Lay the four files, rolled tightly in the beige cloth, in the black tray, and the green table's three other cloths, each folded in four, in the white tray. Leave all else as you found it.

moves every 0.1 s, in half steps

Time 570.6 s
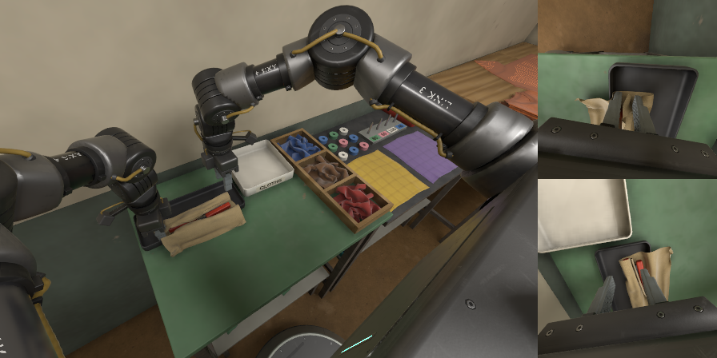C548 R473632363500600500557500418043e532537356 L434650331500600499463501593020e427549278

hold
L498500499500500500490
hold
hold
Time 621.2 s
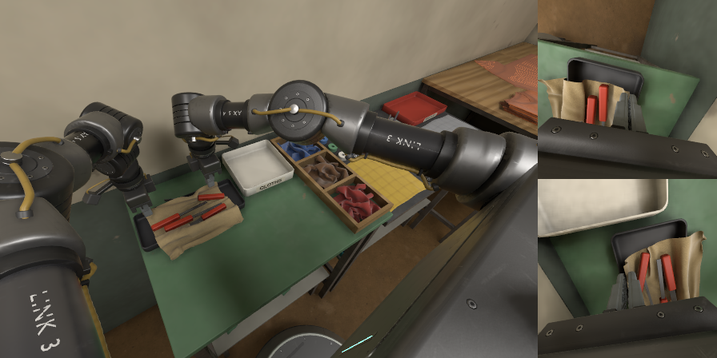C548 R461641370500600500555500416005e517559340 L422644344500600500446500584002e434554286

R500498500499500502504
R500490500499502502500
R500480500500504500504
R500474496500508500500
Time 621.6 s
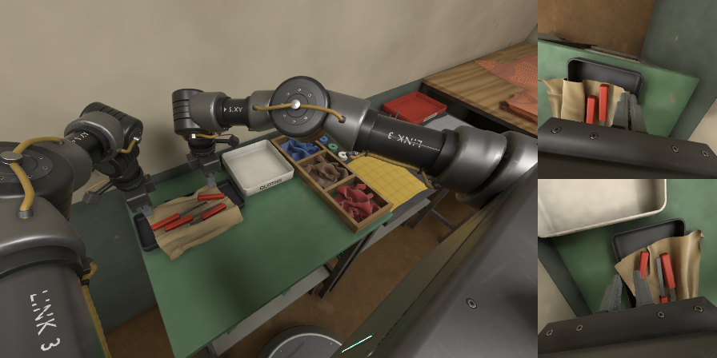C548 R461640370499600500554500416020e518557341 L422645344500600500446500584002e434554286

R503474492500514500504
R507484485500524500500
R511494476498528499504
R512498474498528499500
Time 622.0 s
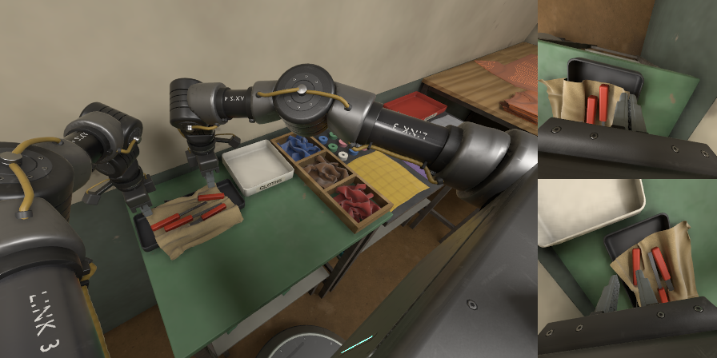C548 R462636367500600500540500409028e519554343 L422644344500600500446500584002e434554286

R510498478500524500500
hold
R502500494500504500500
R501500498
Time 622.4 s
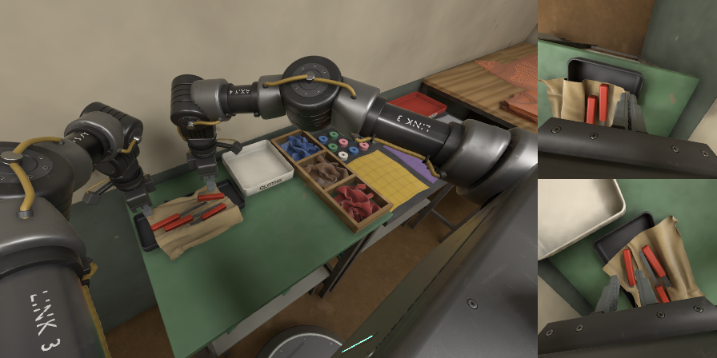C548 R463636364499600500530500405028e521552346 L422644344500600500446500584002e434554286

hold
hold
hold
hold
hold
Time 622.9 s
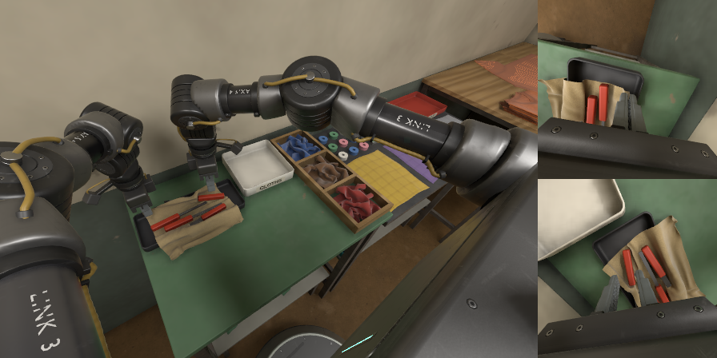C548 R463636364499600500530500405028e521553346 L422644344500600500446500584002e434554286

hold
hold
hold
hold
